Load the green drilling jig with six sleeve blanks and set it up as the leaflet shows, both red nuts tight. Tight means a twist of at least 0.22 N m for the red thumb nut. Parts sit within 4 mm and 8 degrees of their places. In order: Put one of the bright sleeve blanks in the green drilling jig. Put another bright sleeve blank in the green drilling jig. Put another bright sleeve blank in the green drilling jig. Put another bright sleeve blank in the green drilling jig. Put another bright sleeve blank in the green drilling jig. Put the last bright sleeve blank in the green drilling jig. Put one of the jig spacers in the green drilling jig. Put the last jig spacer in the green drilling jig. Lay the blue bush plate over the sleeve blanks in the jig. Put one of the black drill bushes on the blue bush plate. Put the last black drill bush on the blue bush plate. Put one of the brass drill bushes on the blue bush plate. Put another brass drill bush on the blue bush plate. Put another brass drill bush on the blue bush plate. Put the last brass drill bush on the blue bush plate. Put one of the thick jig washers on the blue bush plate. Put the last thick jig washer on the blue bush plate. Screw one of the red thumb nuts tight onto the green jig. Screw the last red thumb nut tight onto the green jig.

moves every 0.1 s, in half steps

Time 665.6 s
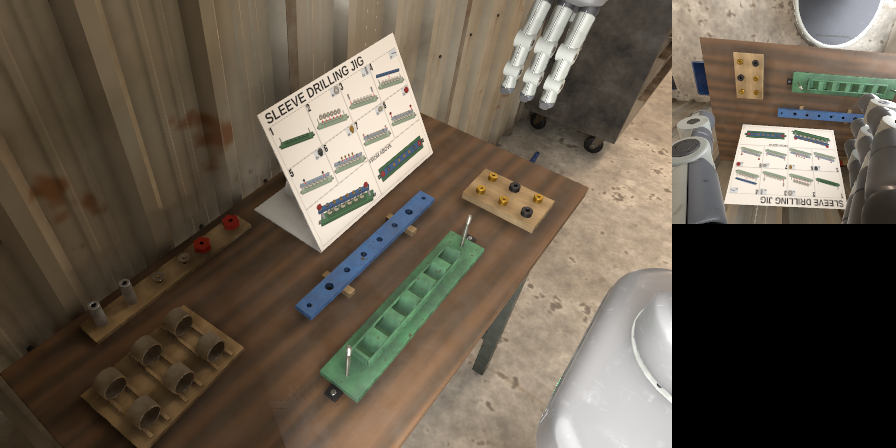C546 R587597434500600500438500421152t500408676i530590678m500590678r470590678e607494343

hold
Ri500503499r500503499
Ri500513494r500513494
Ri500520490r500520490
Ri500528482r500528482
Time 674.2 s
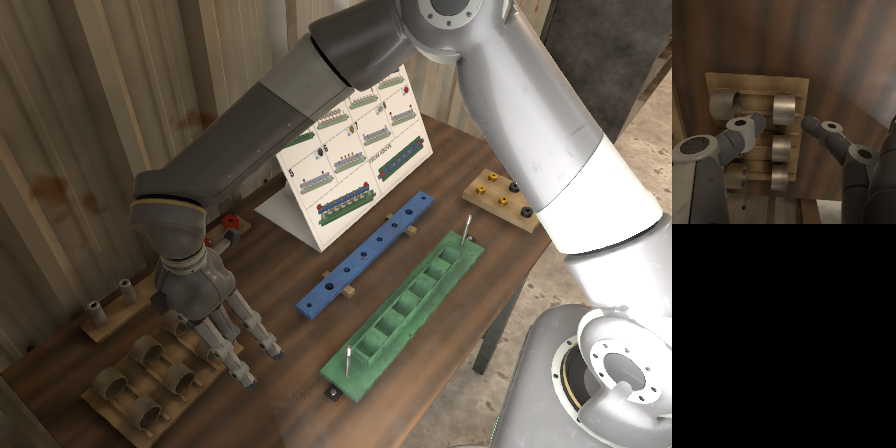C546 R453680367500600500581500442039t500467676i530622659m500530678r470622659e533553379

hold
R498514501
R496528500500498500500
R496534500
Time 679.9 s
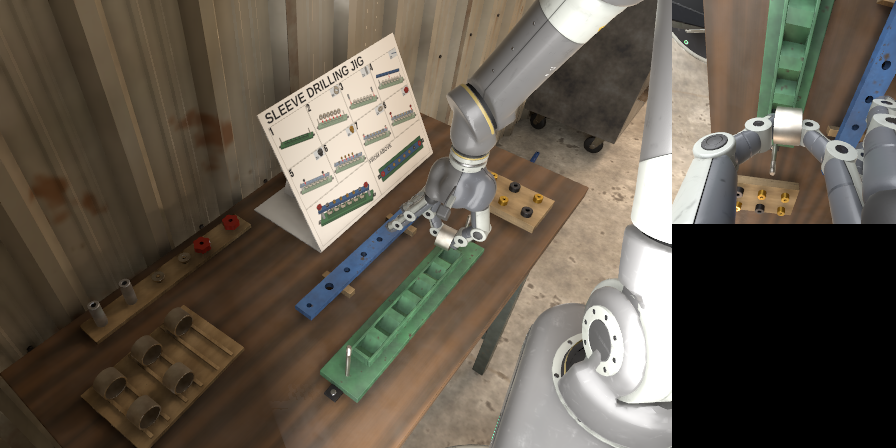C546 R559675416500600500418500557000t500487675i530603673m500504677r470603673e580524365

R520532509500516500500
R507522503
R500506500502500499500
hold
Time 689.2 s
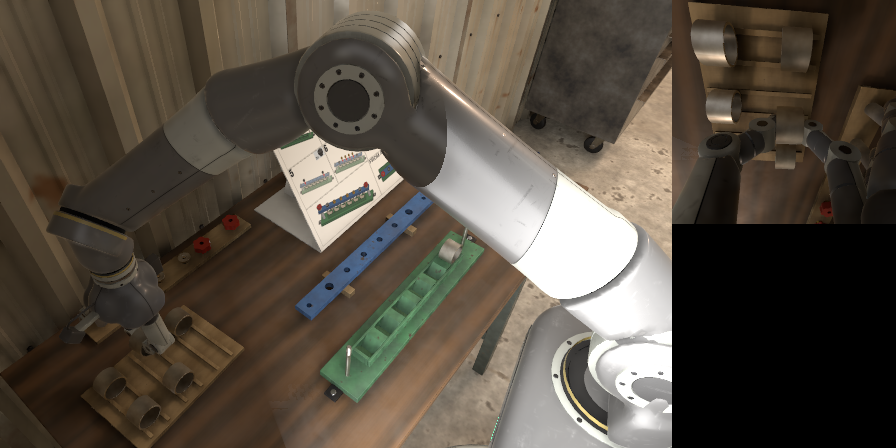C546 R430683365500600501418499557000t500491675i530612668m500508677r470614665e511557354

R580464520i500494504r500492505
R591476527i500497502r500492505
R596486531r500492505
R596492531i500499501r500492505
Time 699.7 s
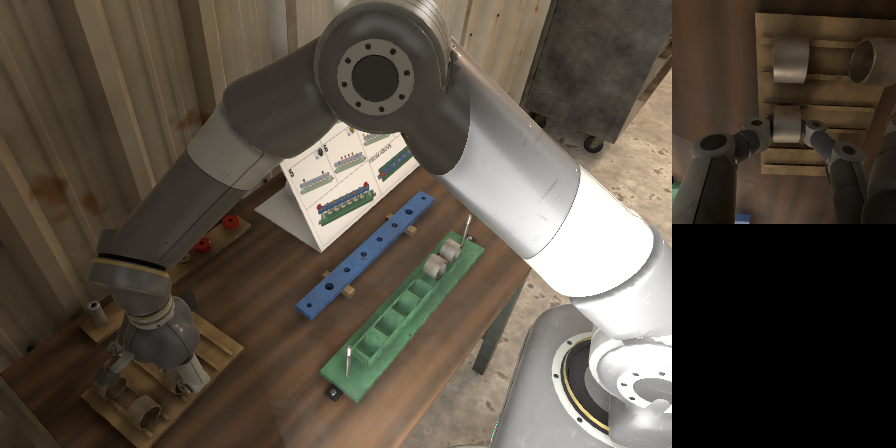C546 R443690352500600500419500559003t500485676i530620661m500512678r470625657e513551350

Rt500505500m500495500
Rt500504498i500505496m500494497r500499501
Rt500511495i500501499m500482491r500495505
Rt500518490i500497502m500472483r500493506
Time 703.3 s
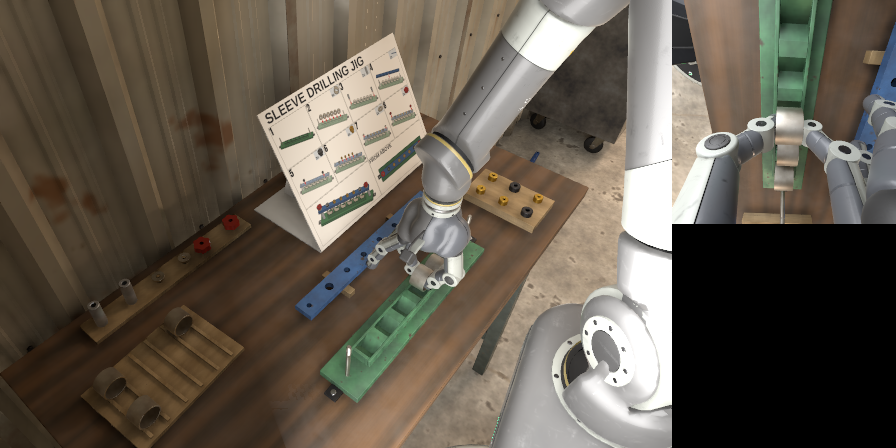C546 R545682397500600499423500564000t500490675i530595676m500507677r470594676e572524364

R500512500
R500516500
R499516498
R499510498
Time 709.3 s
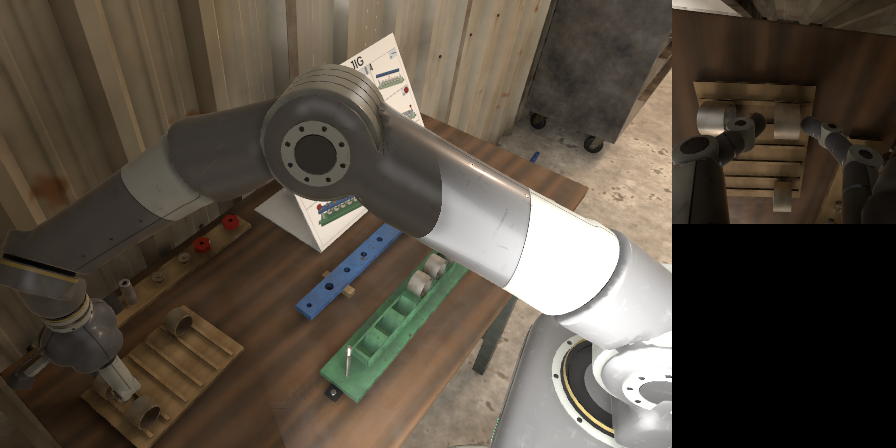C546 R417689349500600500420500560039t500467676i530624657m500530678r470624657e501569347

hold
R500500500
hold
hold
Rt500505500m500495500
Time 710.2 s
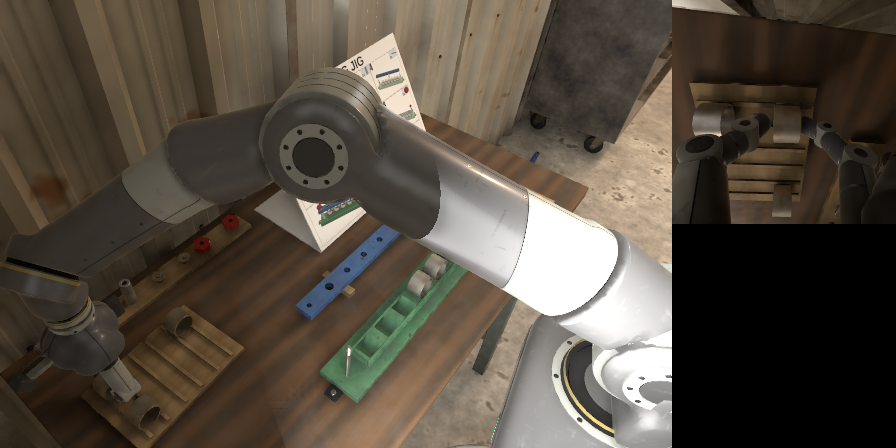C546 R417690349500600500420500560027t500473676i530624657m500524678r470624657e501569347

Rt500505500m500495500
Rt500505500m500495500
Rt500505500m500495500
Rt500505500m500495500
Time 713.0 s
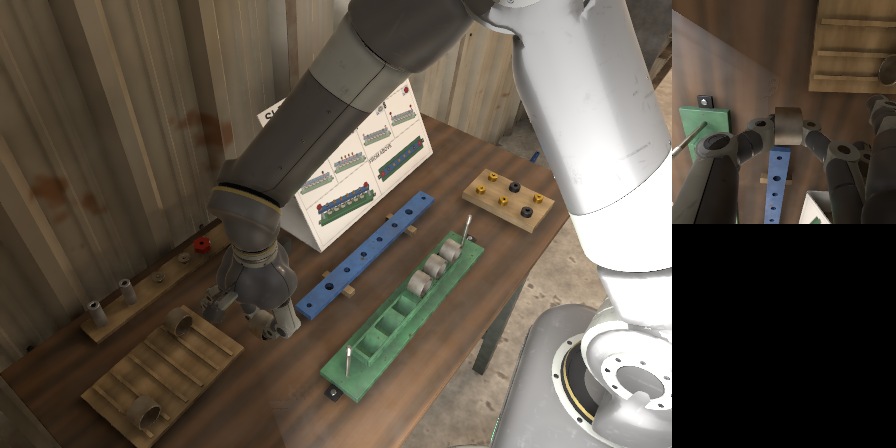C546 R479677369499600500420499561000t500490674i530598675m500507677r470598675e539532354

R600496531i500499500r500499500e556474508
R599498529r500499500e555476502
R599498529501502497500i500499500r500499500e553478499
R599496529i500498501r500497501
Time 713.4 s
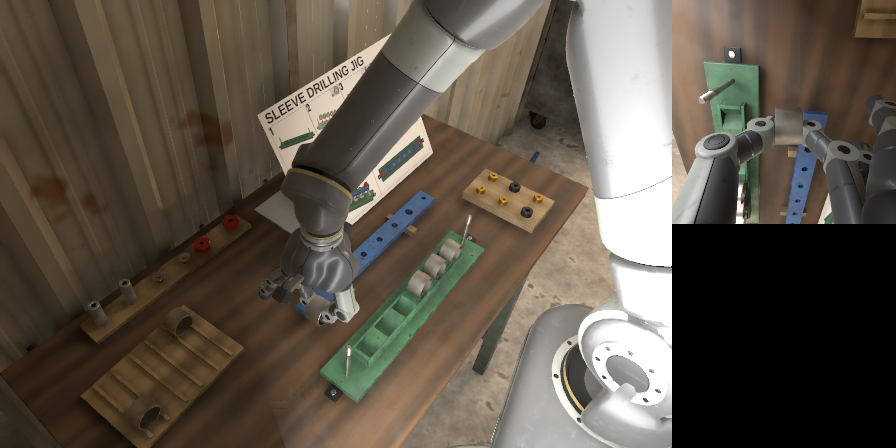C546 R502676376499600500421499562000t500490674i530597676m500507677r470597676e552526355

R599498529499502498500
R599500529
R599502529499502498500i500499500
R596506529499504498500
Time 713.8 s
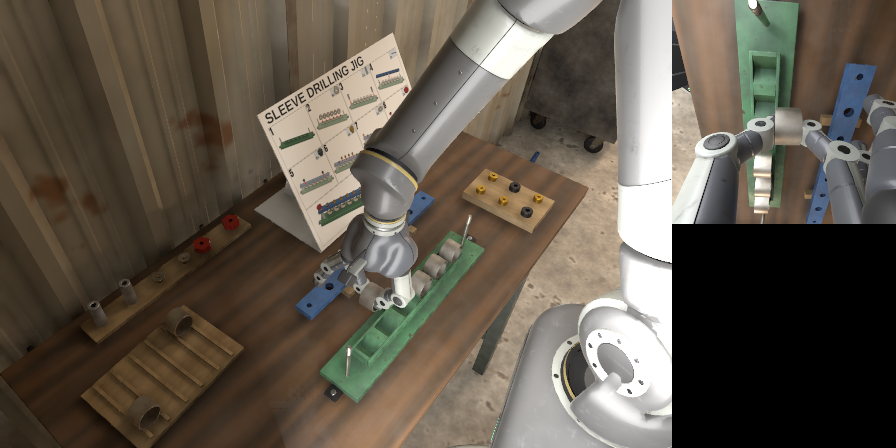C546 R524677383499600500422500563000t500490674i530595677m500507677r470594676e564522355

R589510528
R569520522
R539530511
R514526503
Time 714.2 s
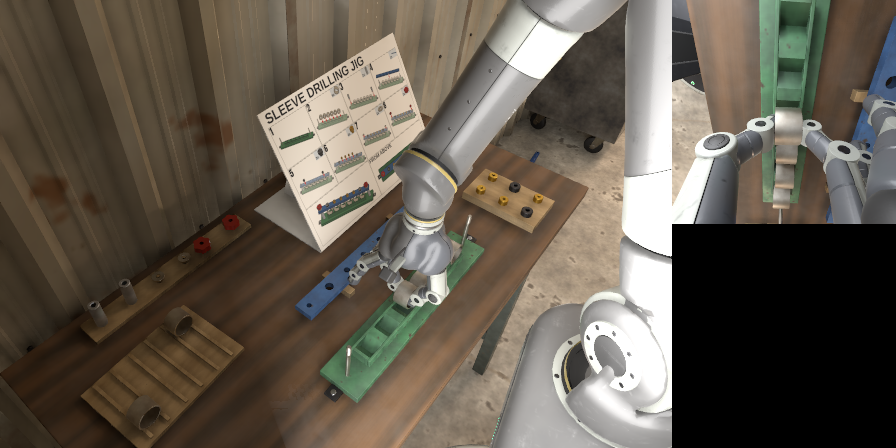C546 R537682387500600499423500564000t500490674i530594676m500507677r470594676e568523359

R503512501
hold
hold
hold
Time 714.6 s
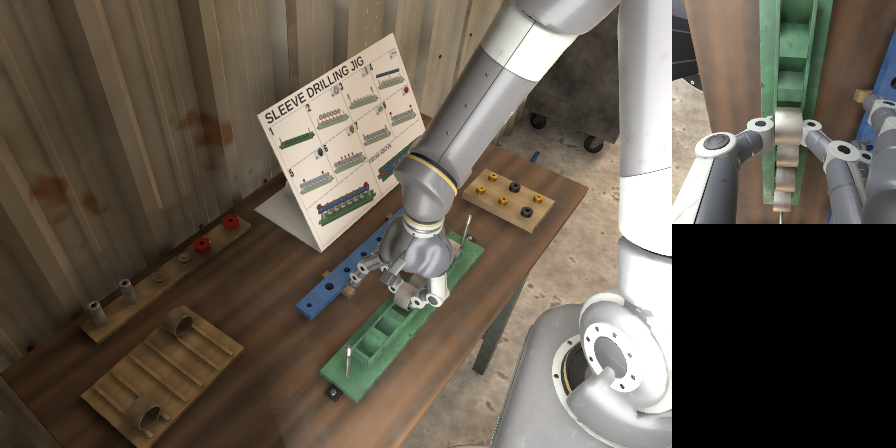C546 R537683387500600499423500564000t500490674i530595676m500507677r470594676e567523360

R497506502
R497514502501500502500
R498516504
R500514500
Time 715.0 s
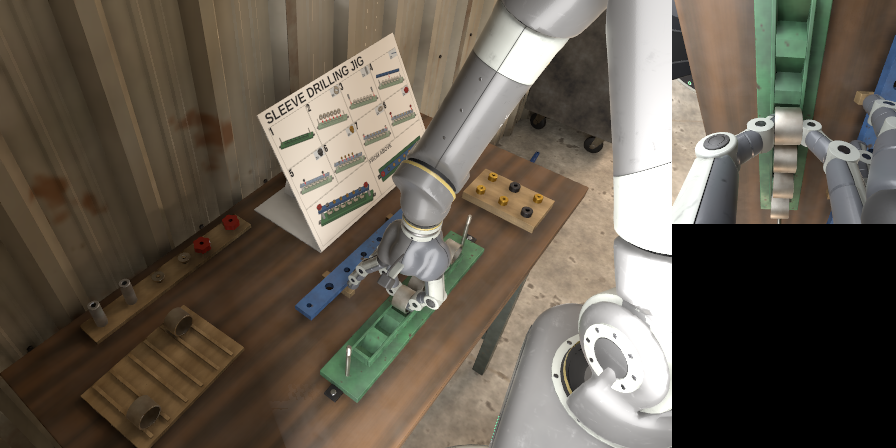C546 R536686387499600500423500563000t500490674i530595676m500507677r470594676e566525363

hold
R500500500
hold
hold
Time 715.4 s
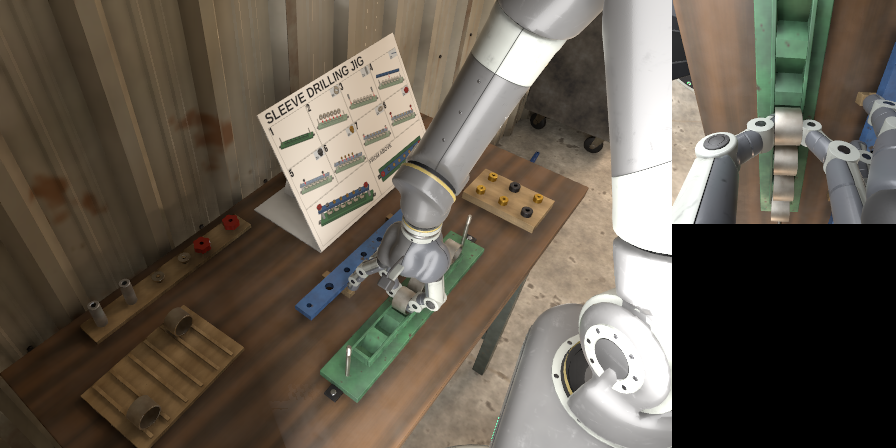C546 R536686387499600500423500564000t500490674i530595676m500507677r470594676e565525363

R500500500t500514493m500477488
Rt500505498m500492497
R500500500t500499500m500501500
Rt500498500m500502500
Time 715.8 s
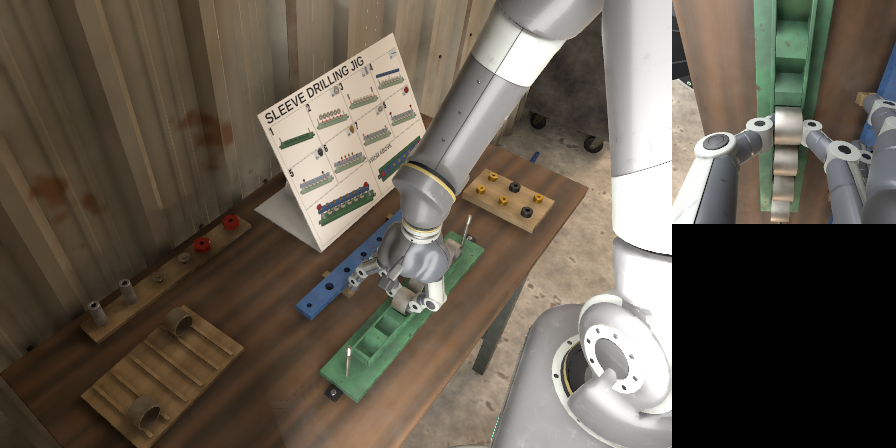C546 R536686387499600500423500564000t500488675i530595676m500508678r470594676e565525363

Rt500497500m500503500
Rt500496500m500503500
Rt500487500i500514492m500513500r500515492
Rt500481501i500520489m500520501r500517491
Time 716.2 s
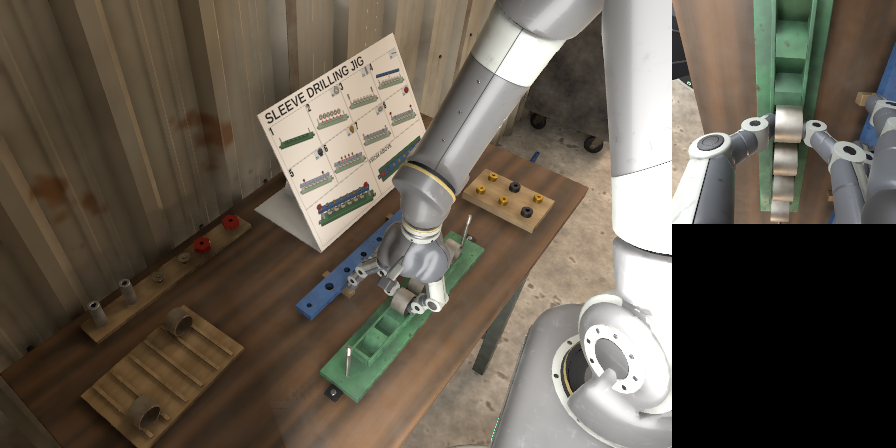C546 R536686387499600500423500564011t500481675i530600673m500516677r470601673e565525363

Rt500484501i500520488r500520488
Ri500517488m500511500r500516489
Rt500495500i500512491r500514490
hold
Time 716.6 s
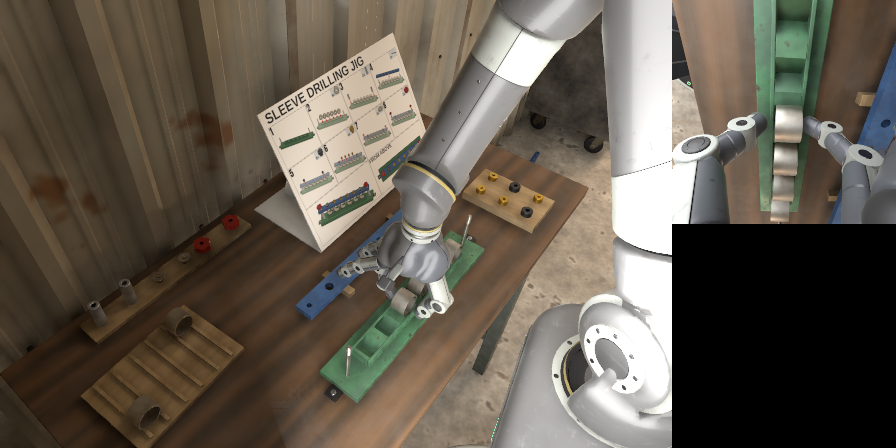C546 R536686387499600500423500564038t500468676i530622659m500530678r470621660e565525363

R500498500i500504496m500501500r500505495
R498482501i500501499
R496464500i500501499
R484456493r500502499
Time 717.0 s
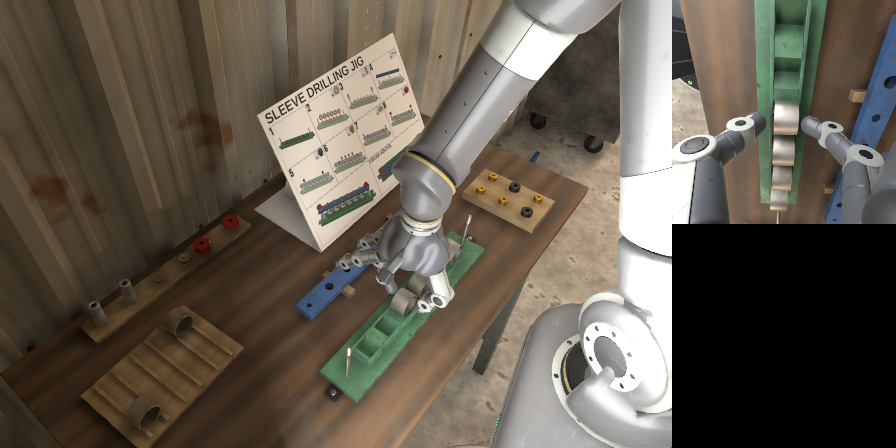C546 R535681387499600500423499564039t500468676i530625657m500530678r470624657e567523360

R469458484
R440468470
R415478460
R406486456500498500500
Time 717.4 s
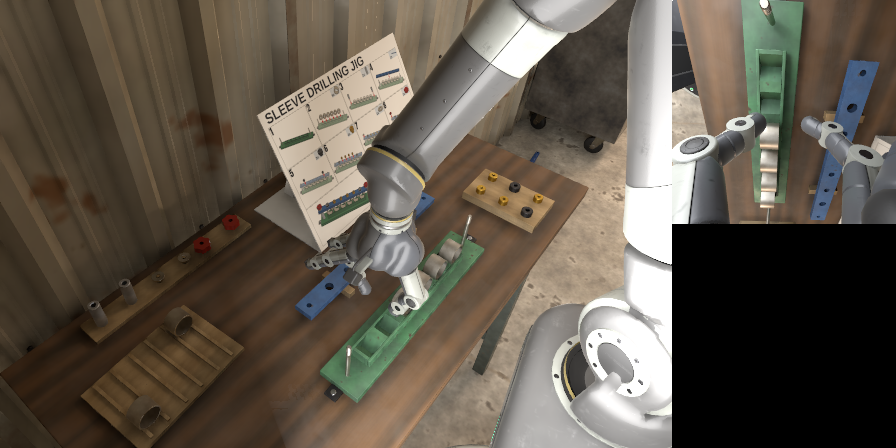C546 R521674380499600500423499563039t500468676i530625657m500530678r470625657e565520352

R404492457
R404496457498498501500
R402498456
R402498456500498500500e450518506
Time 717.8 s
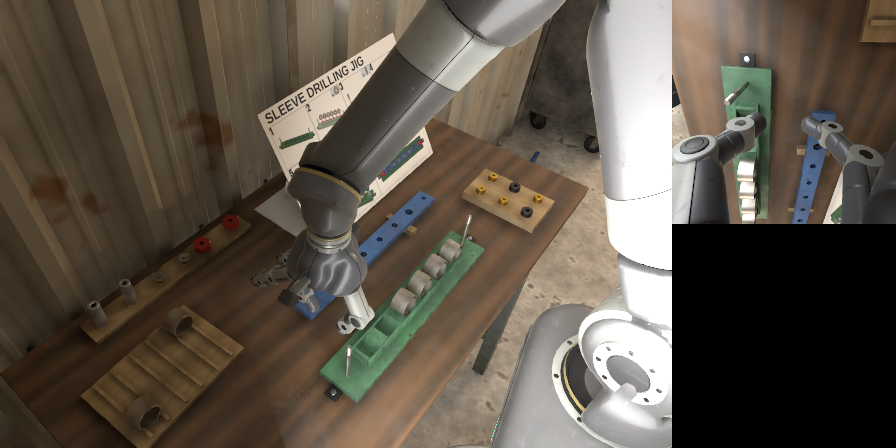C546 R499673370500600500422500562039t500468676i530625657m500530678r470625657e555523351

R403498455500496500500
R404500457
R404500457
R402500456501498502500
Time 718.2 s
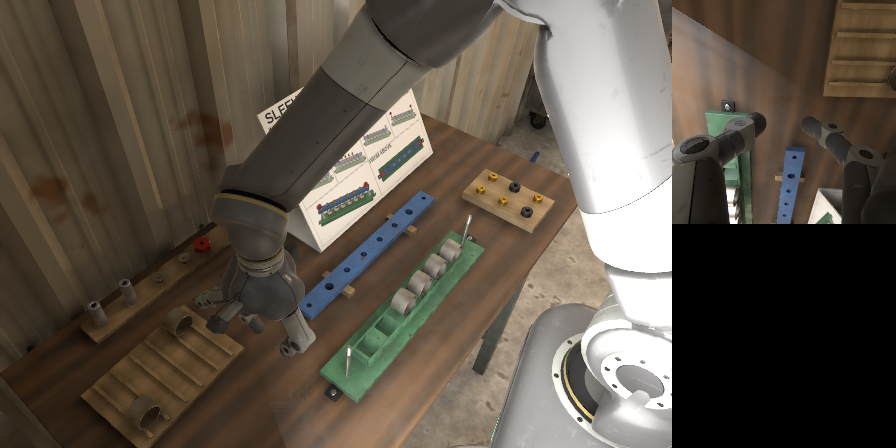C546 R478673359500600500421500561039t500468676i530625657m500530678r470625657e543528351

R403500455
R404500457
R404502457498498501500
R404504457
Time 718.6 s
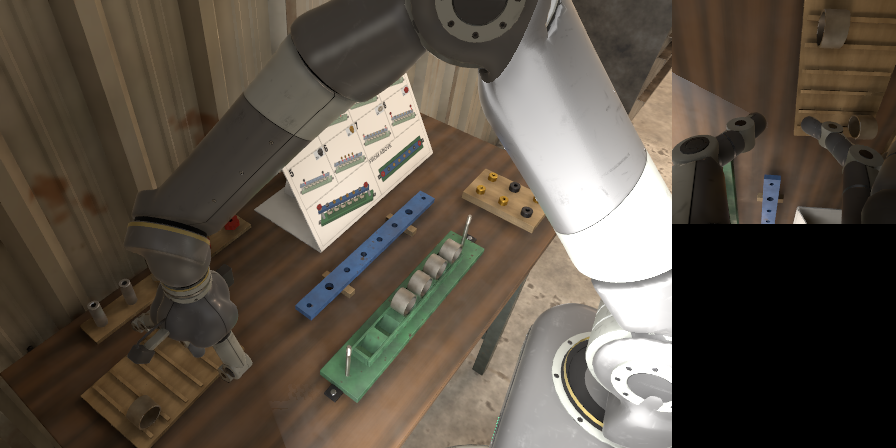C546 R456673349501600500420501560039t500468676i530625657m500530678r470625657e529536349

R403506455501498502500
R406510456
R413514459501498502500
R437522473
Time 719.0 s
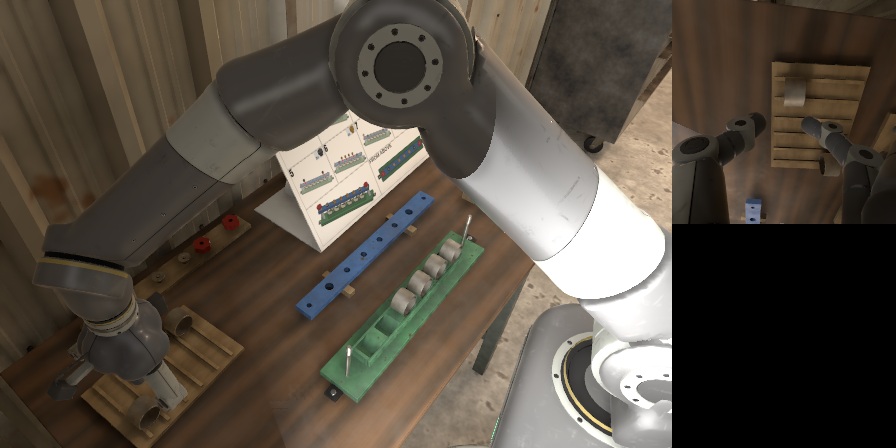C546 R436676339501600500419501559039t500468676i530625657m500530678r470625657e516546345

R466528486
R485518495
hold
R500500500
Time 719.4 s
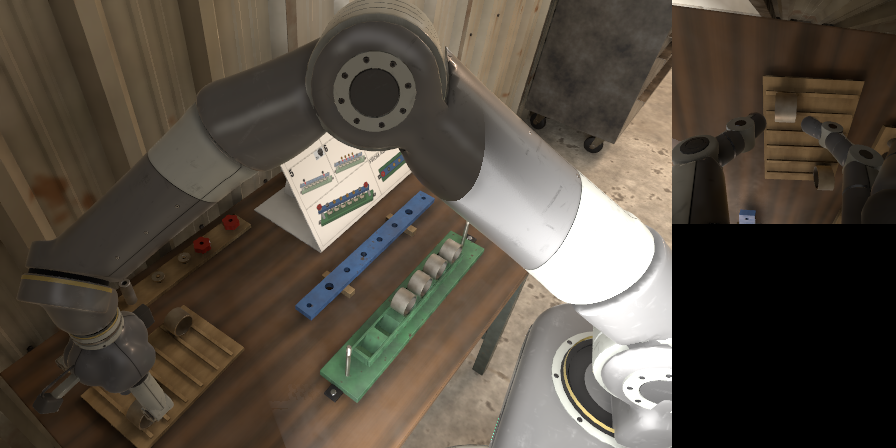C546 R433679338500600500419500559039t500468676i530625657m500530678r470625657e511551343

hold
R502502499
R500514500e496508509
R499526498
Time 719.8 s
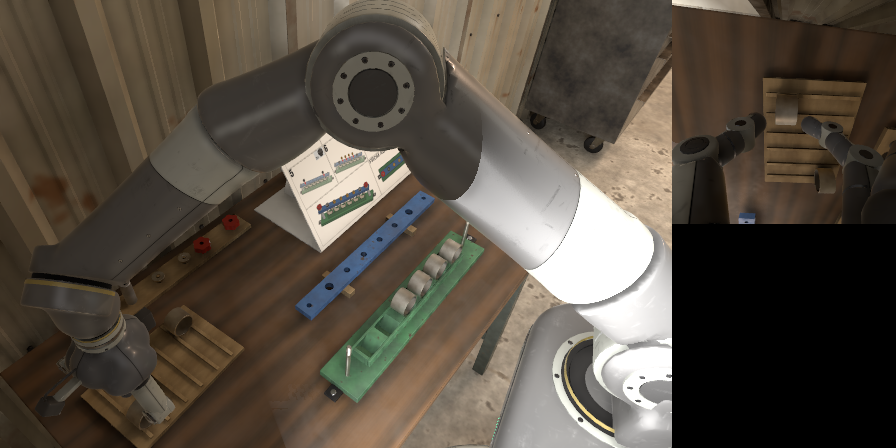C546 R433682338500600500419500559039t500468676i530625657m500530678r470625657e511551344

R500536500
R500536500
R500530500
R500524500
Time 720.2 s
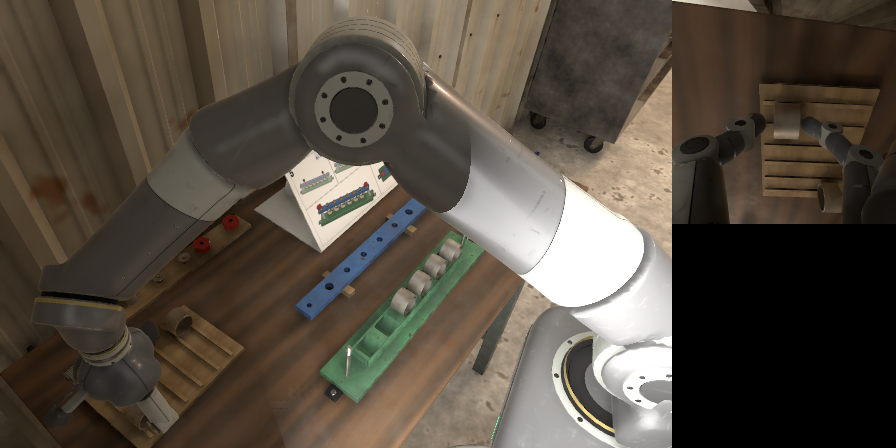C546 R433689338500600500419500559039t500468676i530625657m500530678r470625657e508556345

R500512500
hold
hold
Rt500504500m500496500
Rt500505500
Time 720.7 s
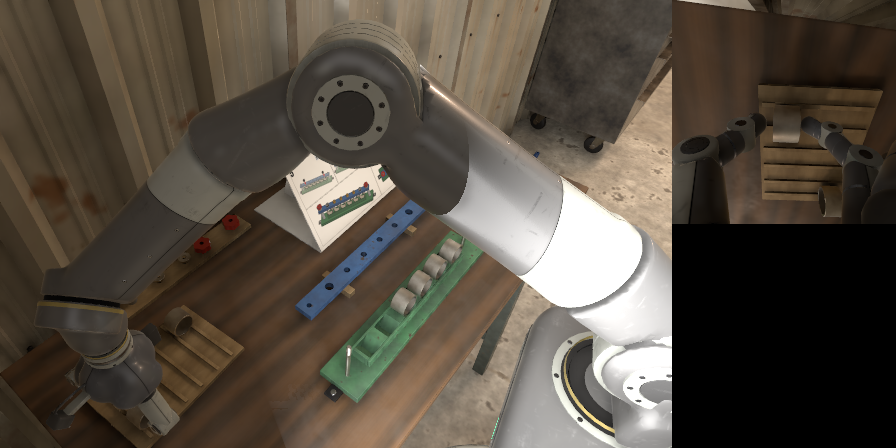C546 R433690338500600500419500559037t500469676i530625657m500529678r470625657e508556345

Rm500496500
Rt500505500m500496500
Rt500505500m500496500
Rm500496500
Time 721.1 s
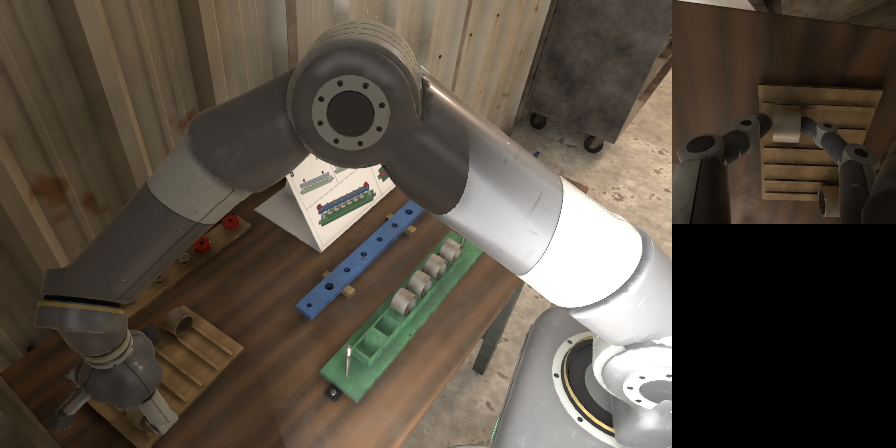C546 R433690338500600500419500559026t500474676i530625657m500524678r470625657e508556345

Rt500505500m500496500
Rt500504500m500496500
Rt500504500m500496500
Rt500504500m500496500
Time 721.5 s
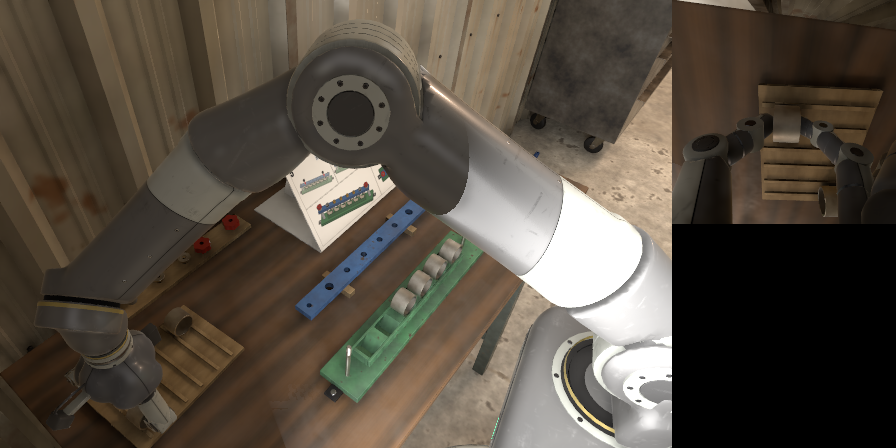C546 R433690338500600500419500559017t500479676i530625657m500520678r470625657e508556345

Rt500504500m500496500
Rt500504500m500496500
Rt500504500m500496500
Rt500504500m500496500
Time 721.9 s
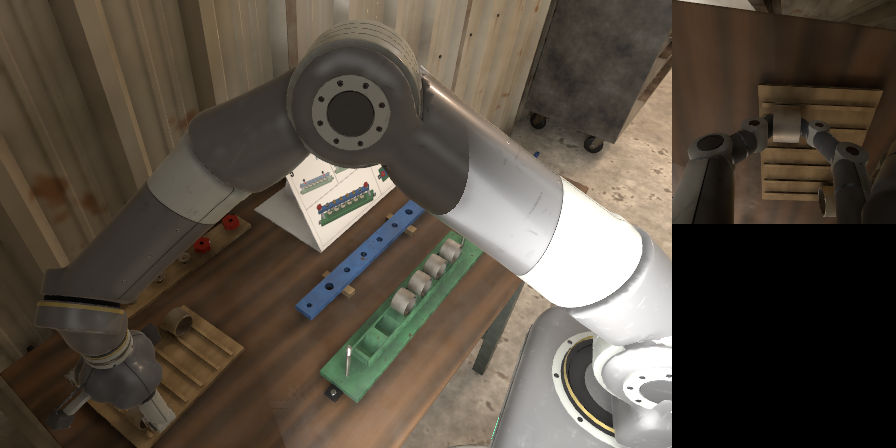C546 R433690338500600500419500559009t500483676i530625657m500515678r470625657e508556345

Rt500504500m500496500
Rt500504500m500496500
Rt500504500m500495500
Rt500504500m500495500
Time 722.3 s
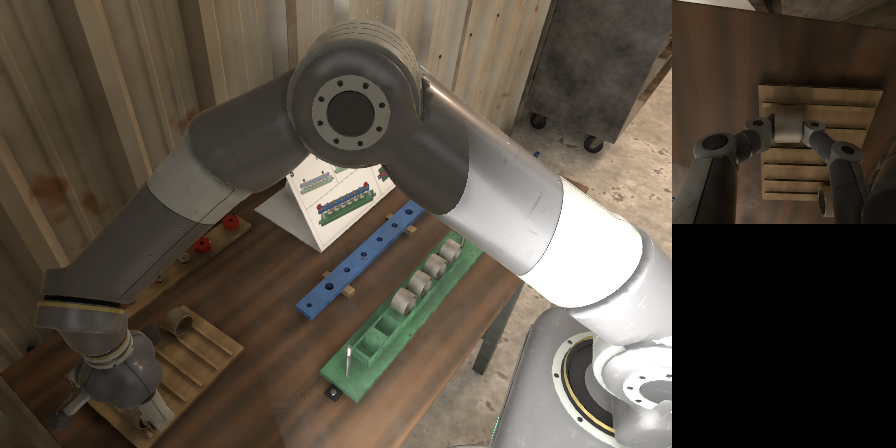C546 R433690338500600500419500559000t500487676i530625657m500511678r470625657e508556345

Rt500504500m500495500
Rt500506497i500497502m500490495r500498501
R501496502t500514493i500493506m500478488r500495504
R503480501t500520489i500493506m500470481r500491507
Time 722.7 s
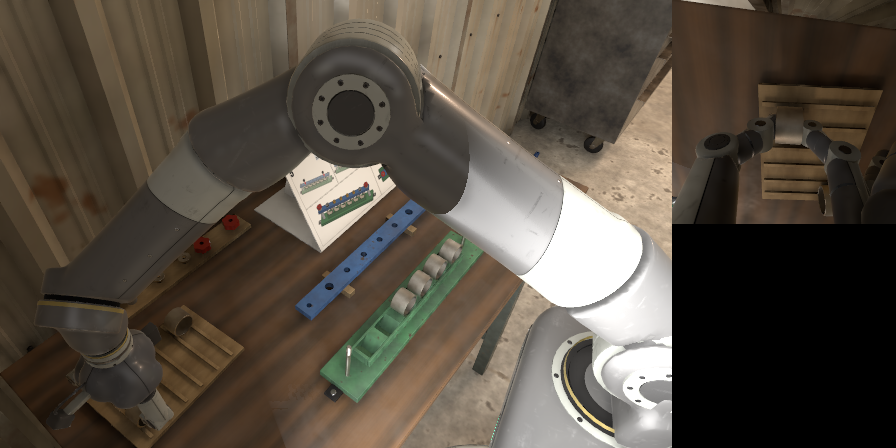C546 R433689338500600500419500559000t500490675i530621660m500507677r470618663e508556345

R509464504i500492506m500472483r500492506
R534460514i500492506m500471484r500494504
R560466527500502500500i500492506r500498502
R580472536i500492505
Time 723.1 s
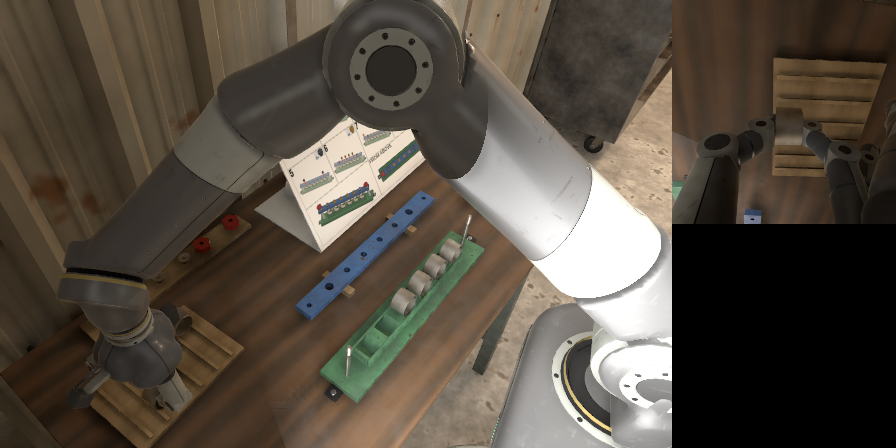C546 R442681342500600500420499560000t500490674i530612667m500507677r470607671e515548346

R591478539i500492505r500502499
R596484540499502498500i500492505
R597488542i500492505
R596488543i500492504
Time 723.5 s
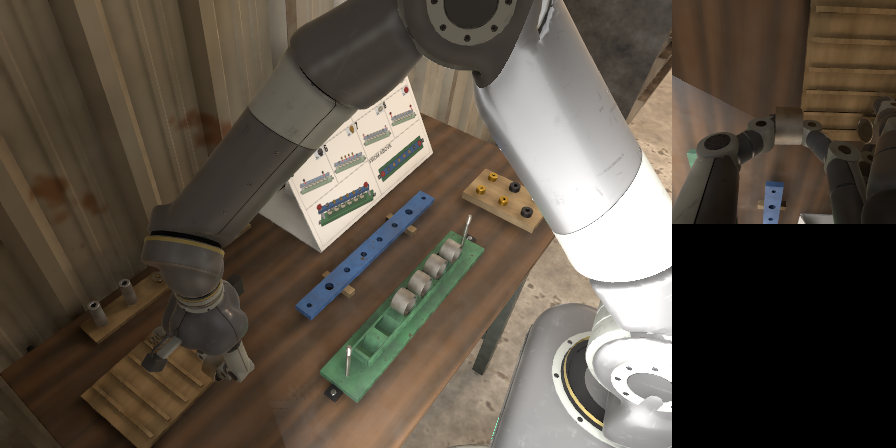C546 R464678352499600500420499560000t500490674i530602673m500507677r470607671e528536350

R595490541499502498500
R596490540
R596490540i500496501
R596492540e563474509
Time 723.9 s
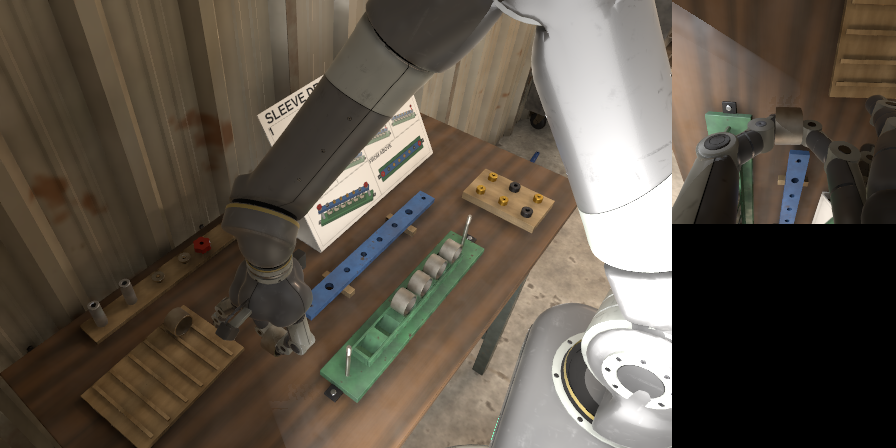C546 R485676361499600500421500561000t500490674i530596676m500507677r470607671e542528351

R598494539499502498500r500501499e561476508
R598496539e557476501
R597496537500502500500e555478498
R598500535502504499500e552482497
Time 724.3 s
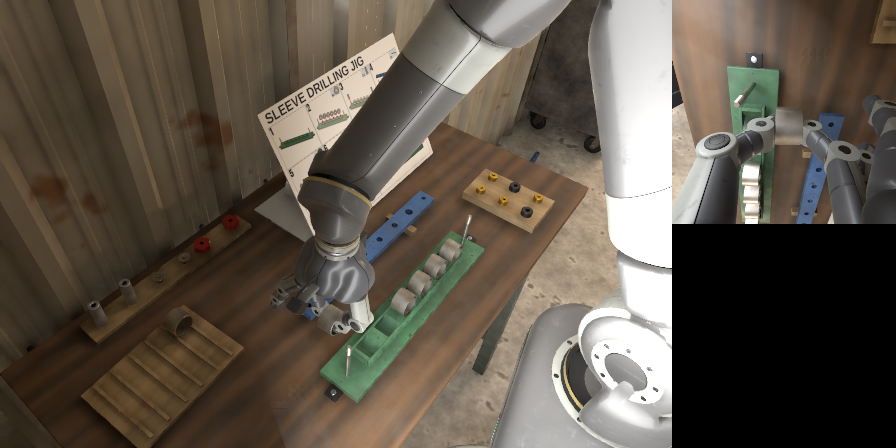C546 R507675370499600500422499562000t500490674i530594676m500507677r470604673e556523352

R598506532501504497500e546486498
R594514528
R584520524499502498500
R554526516
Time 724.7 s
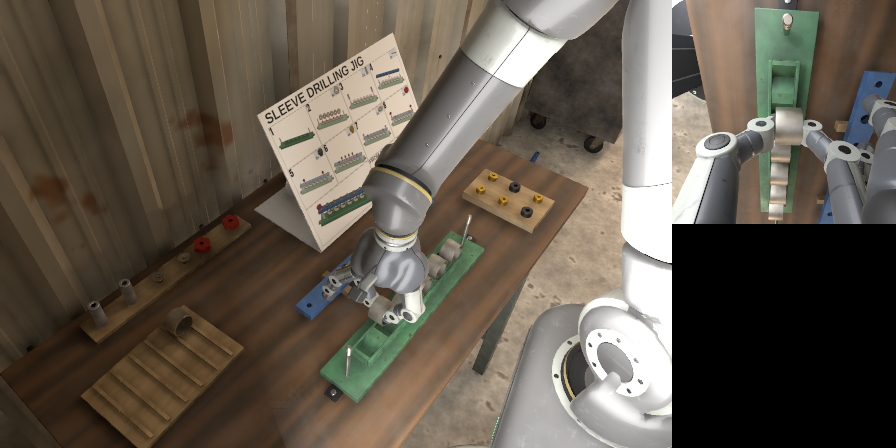C546 R527679377499600499423500564000t500490674i530594676m500507677r470603673e565521354

R526530508
R507522500
R500506500
hold
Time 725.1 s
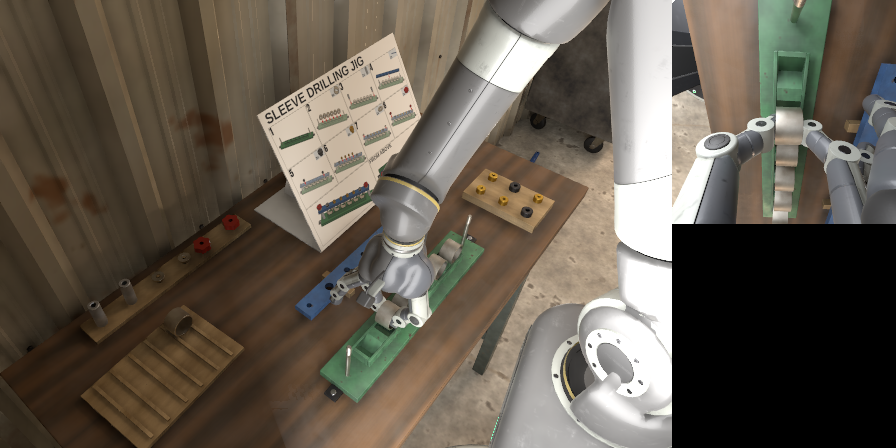C546 R528682377500600499423500564000t500490674i530594676m500507677r470603673e563523357

hold
R498508501
R498516501
R498518501500502500500
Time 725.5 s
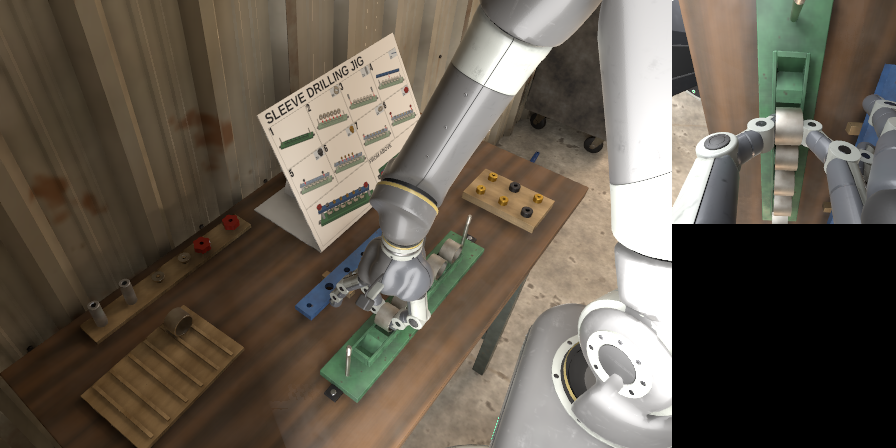C546 R528685377500600499423500564000t500490674i530594676m500507677r470603673e561524358

R498514501
hold
hold
hold
